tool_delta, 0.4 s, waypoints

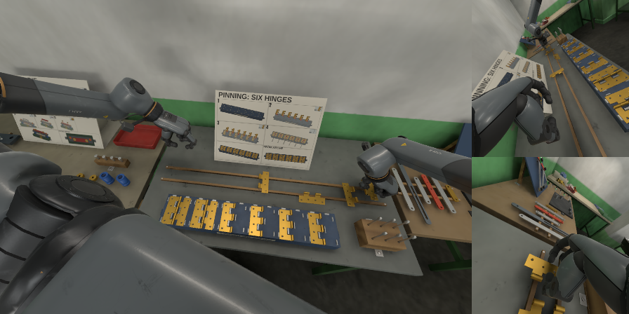R 524 641 313, 1 100 8, 95 1 -30, 10, tips 17 27 108, 25 63 109, 6 44 65, -13 42 58. L -190 496 407, -2 100 -7, -100 -2 -4, 15, tips 17 -24 108, 26 -68 109, 6 -44 75, -13 -40 67. Base. Head 26 54. Camera 676, 0 81 59, 100 0 0

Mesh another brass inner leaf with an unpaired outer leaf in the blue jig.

R456444443499499499490t501506497i500494497m500501498r500501499 L500500500500500500501t500501501i500500500m500500500r500500500 B500500500
